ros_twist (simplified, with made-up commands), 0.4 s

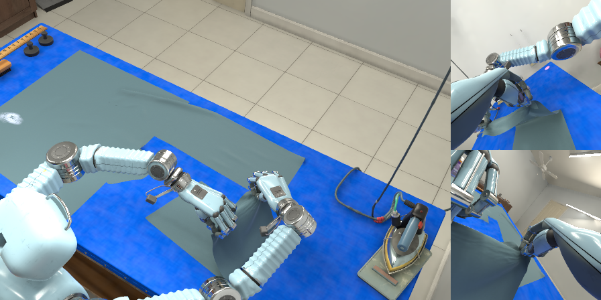R 697 -289 180, 18 25 -95, 56 77 31, 0, tips 17 84 124, 24 94 126, 6 97 127, -11 94 123, -28 97 106. L 511 -258 184, 1 -16 -99, -6 98 -16, 0, tips 16 -83 125, 24 -97 126, 6 -98 126, -11 -96 122, -28 -99 106. Camera -271 -700 1478, 60 33 -73, 53 -84 5

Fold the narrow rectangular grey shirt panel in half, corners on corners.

right_twist: {linear: {x: 0.029, y: 0.159, z: -0.137}, angular: {x: -0.03, y: 0.02, z: 0.03}}
right_gripper: {position: 0.000}
right_thumb: {thumb_x: 0.000, thumb_y: 0.000, thumb_z: 0.000}
right_index: {index_x: 0.000, index_y: 0.000, index_z: 0.000}
right_middle: {middle_x: 0.000, middle_y: 0.000, middle_z: 0.000}
right_ring: {ring_x: 0.000, ring_y: 0.000, ring_z: 0.000}
right_little: {little_x: 0.000, little_y: 0.000, little_z: 0.000}
left_twist: {linear: {x: 0.032, y: 0.168, z: -0.137}, angular: {x: 0.11, y: 0.00, z: -0.02}}
left_gripper: {position: 0.001}
left_thumb: {thumb_x: 0.000, thumb_y: 0.000, thumb_z: 0.000}
left_index: {index_x: 0.000, index_y: 0.000, index_z: 0.000}
left_middle: {middle_x: 0.000, middle_y: 0.000, middle_z: 0.000}
left_ring: {ring_x: 0.000, ring_y: 0.000, ring_z: 0.000}
left_little: {little_x: 0.000, little_y: 0.000, little_z: 0.000}
